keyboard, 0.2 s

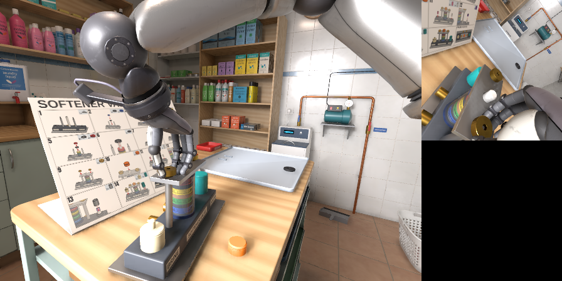R -69 120 341, 0 100 0, 54 0 84, 19, tips 13 23 104, 18 56 105, 3 53 105, -10 49 103. Base. Camera 271, 0 19 98, 100 -3 0

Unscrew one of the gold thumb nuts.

> x15
